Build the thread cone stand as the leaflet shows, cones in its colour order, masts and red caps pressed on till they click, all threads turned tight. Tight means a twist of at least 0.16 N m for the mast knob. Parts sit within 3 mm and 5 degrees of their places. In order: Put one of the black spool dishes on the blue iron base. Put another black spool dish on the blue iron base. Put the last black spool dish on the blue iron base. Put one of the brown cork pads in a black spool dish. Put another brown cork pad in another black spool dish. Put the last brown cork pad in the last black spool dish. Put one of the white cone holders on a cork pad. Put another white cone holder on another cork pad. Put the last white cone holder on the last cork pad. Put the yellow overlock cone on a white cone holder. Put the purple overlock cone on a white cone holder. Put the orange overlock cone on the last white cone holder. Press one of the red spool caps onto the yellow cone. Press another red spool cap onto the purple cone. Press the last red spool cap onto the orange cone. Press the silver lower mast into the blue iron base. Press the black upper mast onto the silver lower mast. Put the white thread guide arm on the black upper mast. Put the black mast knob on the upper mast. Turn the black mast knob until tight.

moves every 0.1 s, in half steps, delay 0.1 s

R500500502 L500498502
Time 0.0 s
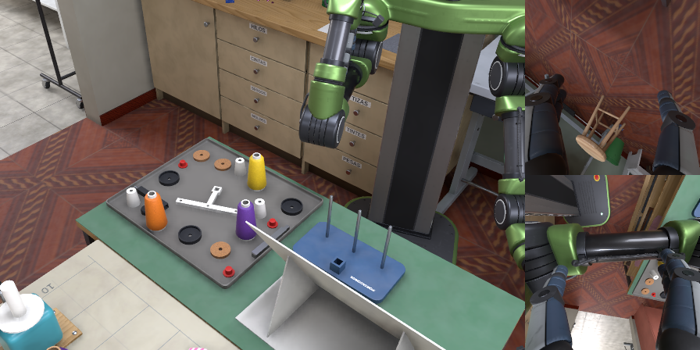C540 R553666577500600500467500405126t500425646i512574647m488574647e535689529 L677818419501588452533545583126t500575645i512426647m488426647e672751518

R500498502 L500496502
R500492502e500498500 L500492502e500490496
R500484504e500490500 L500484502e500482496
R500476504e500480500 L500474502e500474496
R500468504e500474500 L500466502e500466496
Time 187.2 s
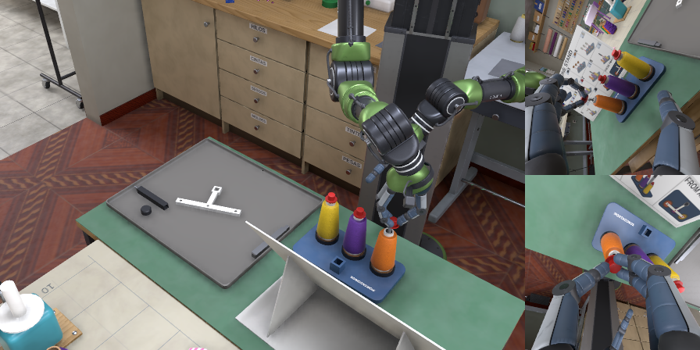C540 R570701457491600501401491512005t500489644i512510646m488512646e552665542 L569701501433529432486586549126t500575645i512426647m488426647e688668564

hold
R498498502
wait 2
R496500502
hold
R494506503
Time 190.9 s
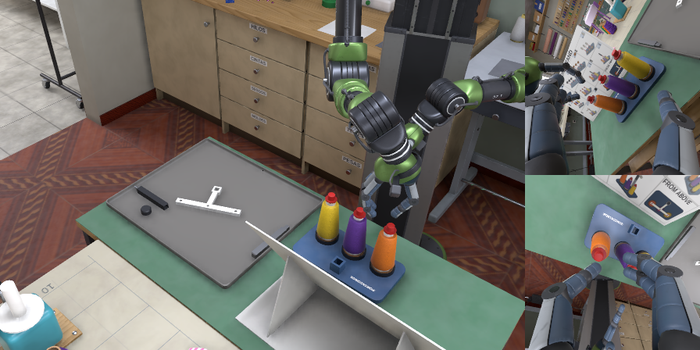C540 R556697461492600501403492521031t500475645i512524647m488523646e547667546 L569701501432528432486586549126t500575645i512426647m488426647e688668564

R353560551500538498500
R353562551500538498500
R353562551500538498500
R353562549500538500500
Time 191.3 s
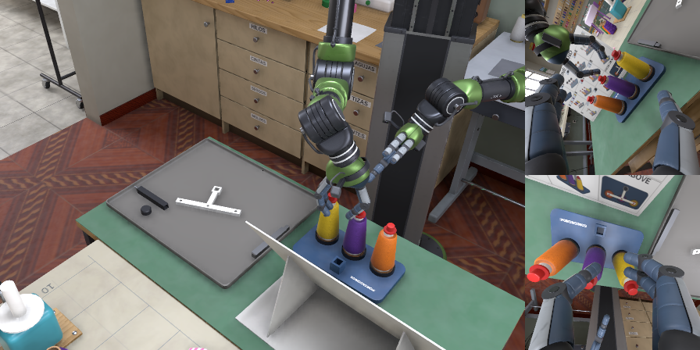C540 R532707469495600503409494542031t500475645i512524647m488523646e541670556 L569701501433529432486586549126t500575645i512426647m488426647e688668564

R353564549500538500500
R358566548498538500500
R380578544498532500500
R407584535500524500500
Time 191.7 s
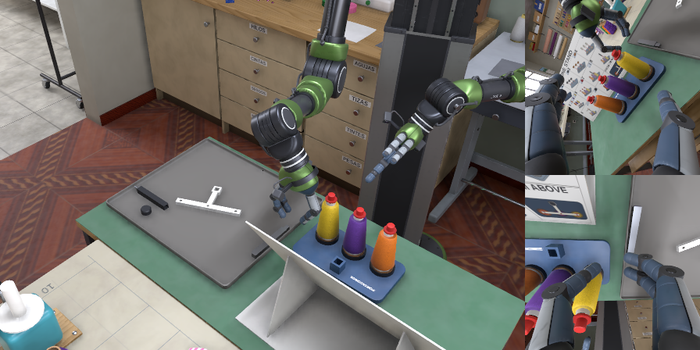C540 R511717476496600503419495558031t500475645i512524647m488523646e536672562 L569701501433529432486586549126t500575645i512426647m488426647e688668564

R444578520500514502500
R473562509500508502500
R492538503
hold
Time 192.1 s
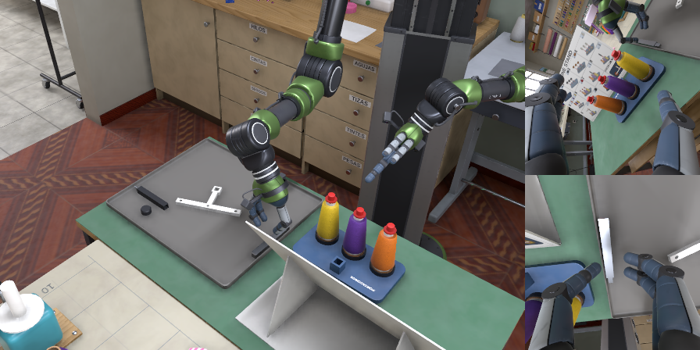C540 R501729479497600504424495565031t500475645i512524647m488523646e535672563 L568701501433529432486586549126t500575645i512426647m488426647e688668564

hold
hold
hold
hold
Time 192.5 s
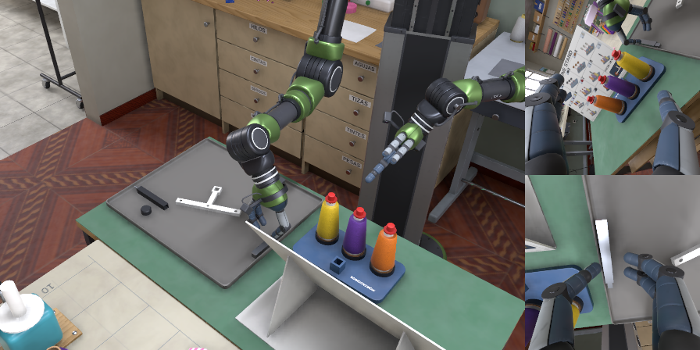C540 R501731479496600504424495565031t500475645i512524647m488523646e535672563 L569701501433529432486586549126t500575645i512426647m488426647e688668564

hold
R502498500
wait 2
R502504502
R502510502
R502520502
R502526502
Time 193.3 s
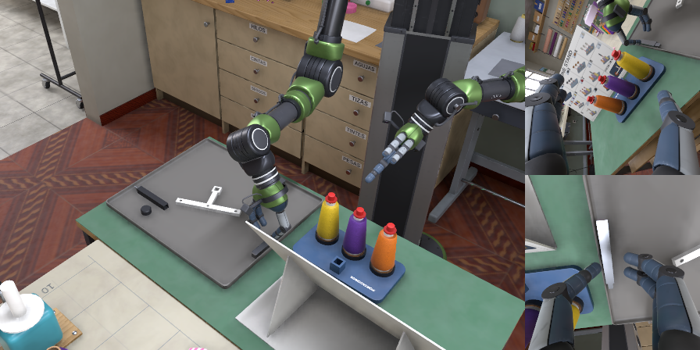C540 R501732479496600504424495565031t500475645i512524647m488523646e535672563 L569701501433529432486586549126t500575645i512426647m488426647e688668564

R502524502
R500520500
R496510504
R493506507
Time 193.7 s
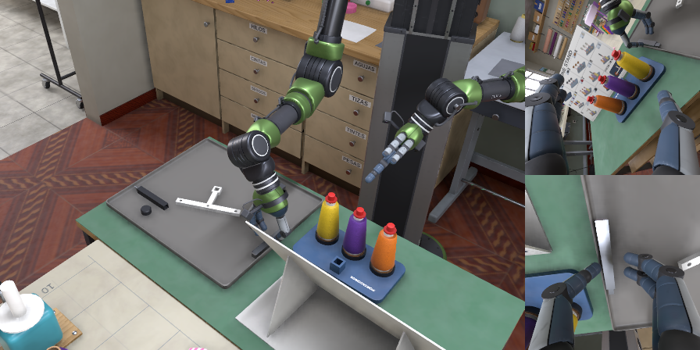C540 R501736479496600504424494565031t500475645i512524647m488523646e535672562 L569701501433529432486586549126t500575645i512426647m488426647e688668564

R487502511
R486502516
R482502518
R480504520
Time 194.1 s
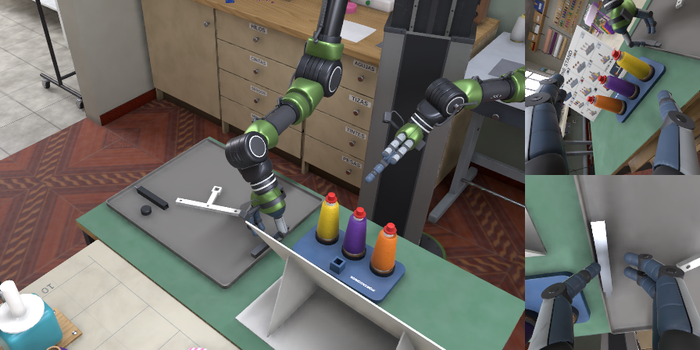C540 R500736481496600504424495565032t500474645i512524647m488523646e534672563 L569701501433529432486586549126t500575645i512426647m488426647e688668564

R482506518
R484506516
R491504511t500502500
R497498506t500503500
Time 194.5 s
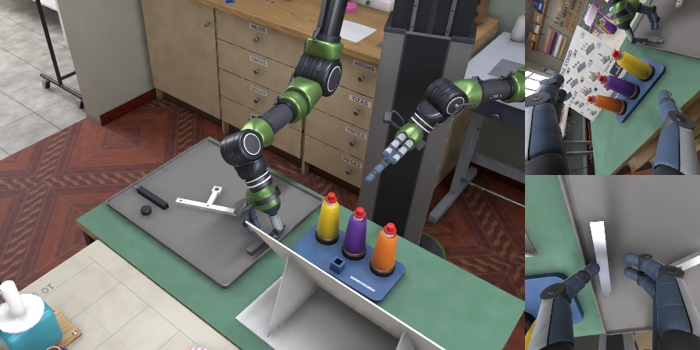C540 R497737483496600503424495565034t500472645i512524647m488523646e534672564 L569701501433528432486586549126t500575645i512426647m488426647e688668564

R498488504t500504500
R498476504
R498470504t500503500
R500470504t500501500
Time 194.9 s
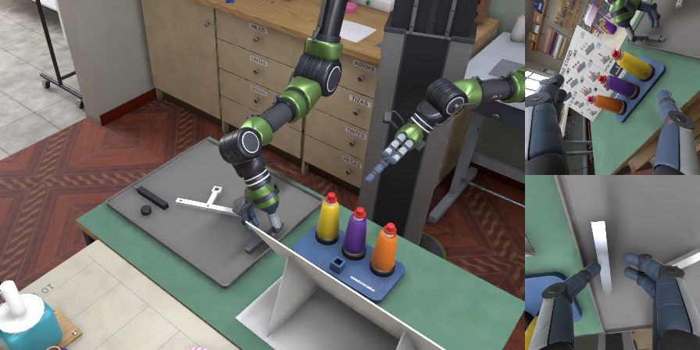C540 R496734483496600504424495565031t500476645i512524647m488523646e534672564 L568701501433529432486586549126t500575645i512426647m488426647e688668564

R500480502t500499500
R500488502
hold
hold
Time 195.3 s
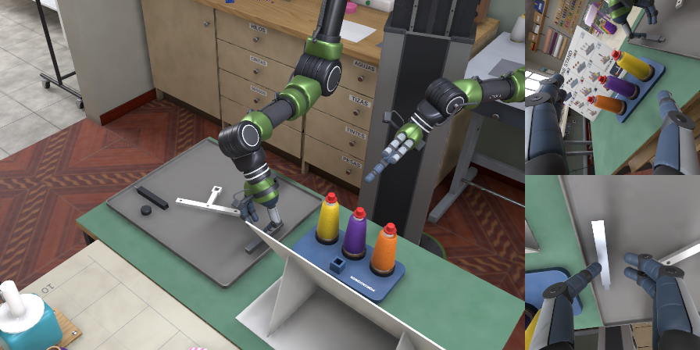C540 R496732484496600504424495565031t500475645i512524647m488523646e534672564 L569701501433529432486586549126t500575645i512426647m488426647e688668564

hold
R506490503t500504500i500496500m500497500 L500484500502500500500
R513484509t500503499i500498499m500498499 L500470498506496501500
R532488519t500503500i500497500m500497500 L498458482521484504500
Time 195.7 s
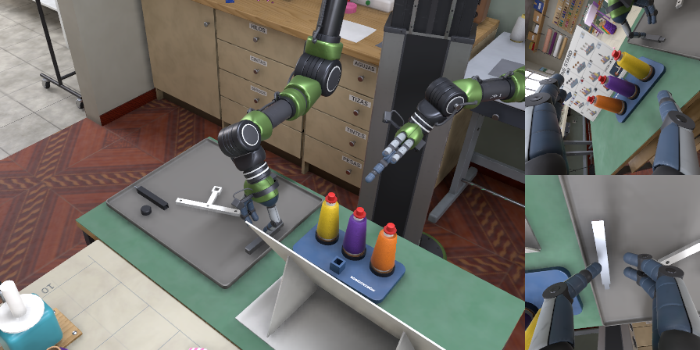C540 R497730484496600504424495565027t500478645i512522646m488522646e534672565 L568698501433530432486585551126t500575645i512426647m488426647e688668564

R548500529500502500500t500504499i500497500m500497500 L496458462537470508500
R550512531t500508498i500494499m500494499 L491470437560452511500
R539520524t500501500i500499500m500499500 L489484421578438515500
R522516514t500498501 L490496411589430518500
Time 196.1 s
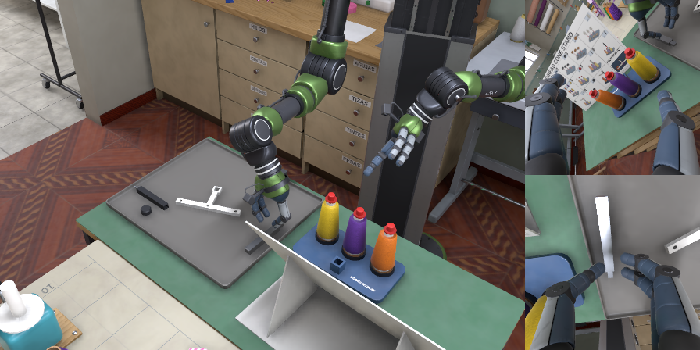C540 R504732488496600504425494566019t500482644i512518646m488518646e539674571 L567694491450550429464562570126t500575645i512426647m488426647e676672563

Rm500502501 L492502410593426520500
L494506412595426520500
L497510416595426522500
Rt500499500 L499514416595428524500
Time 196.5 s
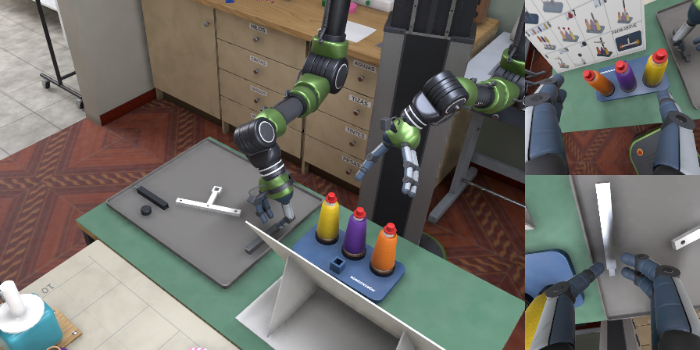C540 R505733488496600504425495566023t500480645i512520646m488520647e540674571 L566697476469580448429517569126t500575645i512426647m488426647e657676553

L501518415595428526500
L502522413596430528500
L506528409596432531500
L511530402597434535500
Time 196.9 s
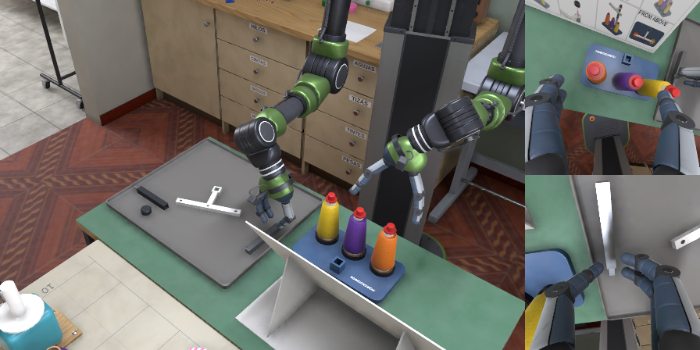C540 R505733489496600504425495566024t500479645i512520646m488520647e540674572 L566701463469594485409475533126t500575645i512426647m488426647e645675538

L520532395597436537500
L532530388597440541500
L541528383594444546500
L551532384586448547500
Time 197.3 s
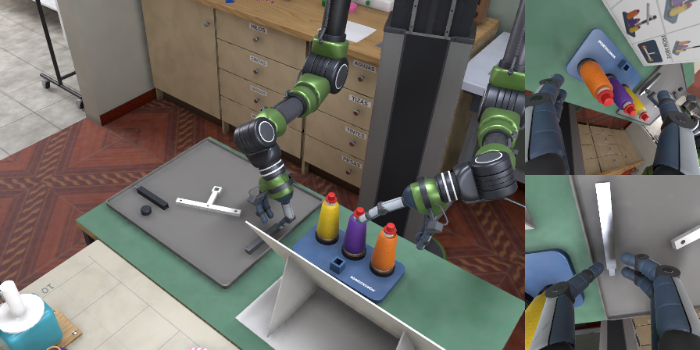C540 R505733489496600504425495566024t500479645i512520646m488520647e540674572 L570706445447582522415450480126t500575645i512426647m488426647e642671520

L554538393575456544500
L544544423552470530500
L529546454530482519500
L512534483
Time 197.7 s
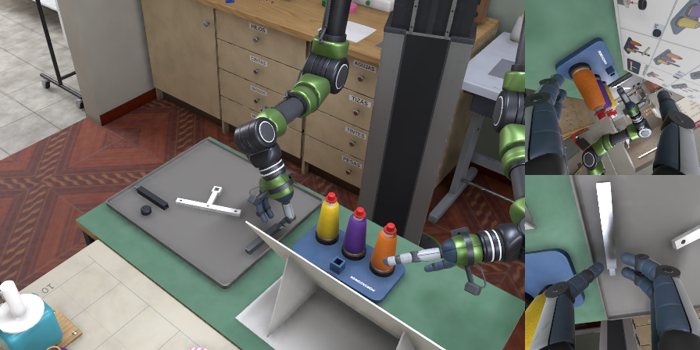C540 R505733488496600504425494566024t500479645i512520646m488520647e540674572 L576712433430563533430447452126t500575645i512426647m488426647e644664505

hold
L500504502500498500500
hold
hold
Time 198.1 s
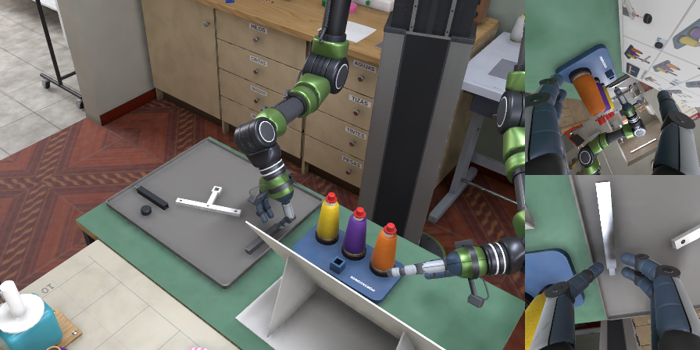C540 R505733489496600504425495566024t500479645i512520646m488520647e540674572 L576714432429562533431447450126t500575645i512426647m488426647e644663504

hold
R500506500
R500512500
R500524500498502500500
R500532500
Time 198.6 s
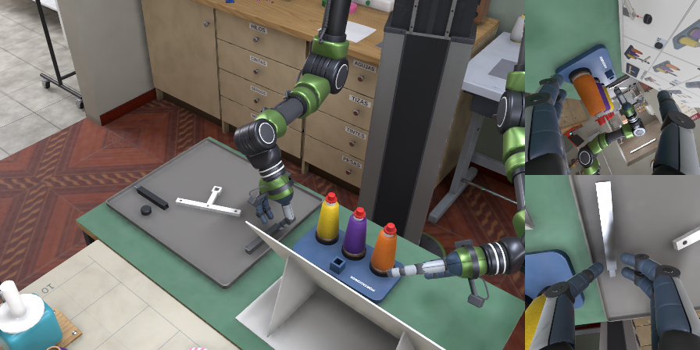C540 R505735488496600504425495566024t500479645i512520646m488520647e540674571 L576714432429562533431447450126t500575645i512426647m488426647e644663504

R500532502
R500524502
hold
hold
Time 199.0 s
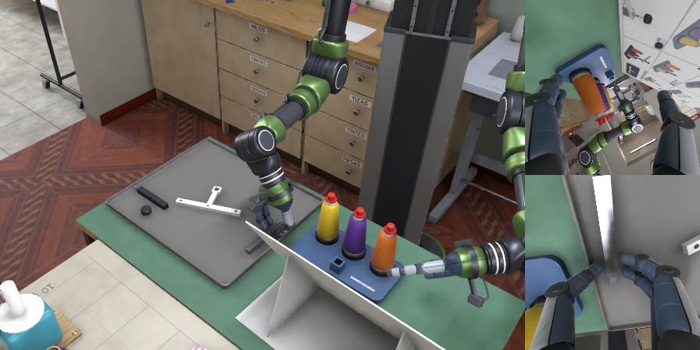C540 R505739488496600503425495566023t500479645i512520646m488520647e540674571 L576714432429562533431447450126t500575645i512426647m488426647e644663504

hold
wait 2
Rt500503500i500497500m500496500
Rt500504500i500496500m500495500
Rm500495500
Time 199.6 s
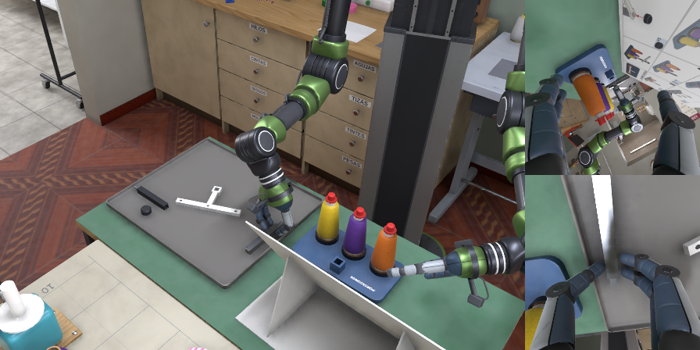C540 R505739488496600503425495566017t500482645i512517646m488516647e540674572 L576714432429562533431447450126t500575645i512426647m488426647e644663504

Rt500504500i500496500m500495500
R500500502t500504500i500496500m500495500
Rt500499500i500496500m500498500
Ri500499500m500500499
Rt500511495i500493497m500490496
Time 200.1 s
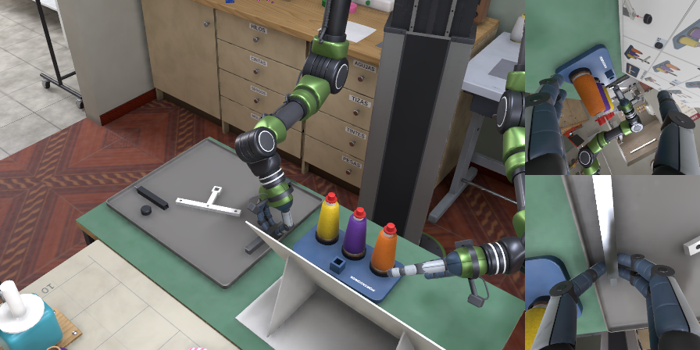C540 R505739488496600503425495566014t500483645i512514647m488514647e540674572 L576714432429562533431447450126t500575645i512426647m488426647e644663504

Rt500523489i500485493m500482492
Rt500531483i500478489m500476488
R500496502t500528485
R500486502
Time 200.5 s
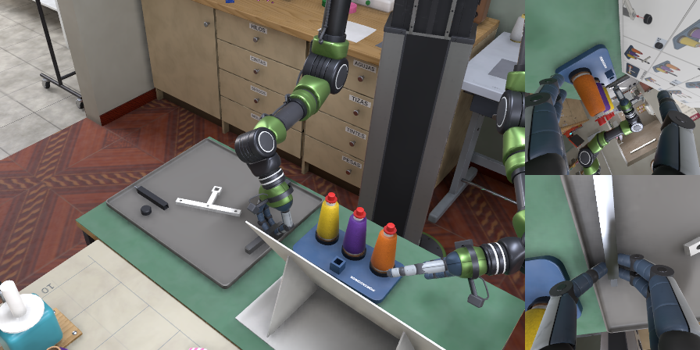C540 R505739488496600503425495566010t500486644i512513646m488513646e540674572 L576714432429562533431447450126t500575645i512426647m488426647e644663504

R500470502m500476488
R500446502
R500426502
R500410502
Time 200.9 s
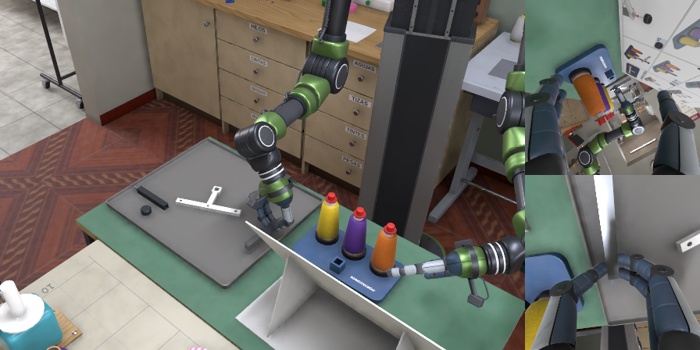C540 R505733488496600503425495566010t500486644i512513646m488513646e540674572 L576714432429562533431447450126t500575645i512426647m488426647e644663504

R502404500
R504404500500500498500
R511406495499502494500
R532414484496512480500
